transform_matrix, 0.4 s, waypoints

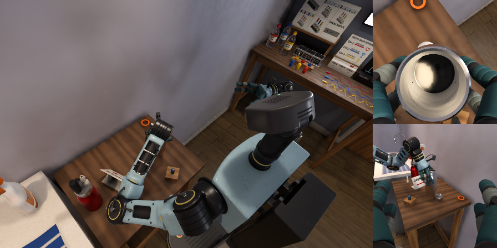R 323 -305 332, 36 93 -7, 93 -36 4, 112, tips 19 -66 131, 19 66 131, -19 66 131, -19 -66 131. L 453 88 163, 42 -23 -88, -48 -88 0, 61, tips 19 37 130, 19 -40 131, -19 -40 131, -19 38 131. Base. Camera 1 401 951, 43 -46 -77, -63 -77 11
right matrix: -0.014 0.933 0.360 0.323 0.080 -0.358 0.930 -0.305 0.997 0.042 -0.070 0.332; gripper: 0.112; thumb: 0.019 -0.066 0.131; index: 0.019 0.066 0.131; middle: -0.019 0.066 0.131; ring: -0.019 -0.066 0.131
left matrix: 0.773 -0.478 0.418 0.453 -0.421 -0.879 -0.225 0.088 0.475 -0.002 -0.880 0.163; gripper: 0.061; thumb: 0.019 0.037 0.130; index: 0.019 -0.040 0.131; middle: -0.019 -0.040 0.131; ring: -0.019 0.038 0.131
base: 0.000 0.000 0.000

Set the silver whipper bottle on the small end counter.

right matrix: -0.016 0.933 0.360 0.322 0.081 -0.357 0.930 -0.304 0.997 0.044 -0.070 0.332
left matrix: 0.698 -0.597 0.395 0.413 -0.518 -0.802 -0.297 0.030 0.494 0.003 -0.870 0.118; gripper: 0.047; thumb: 0.019 0.022 0.128; index: 0.019 -0.015 0.127; middle: -0.019 -0.016 0.127; ring: -0.019 0.017 0.127
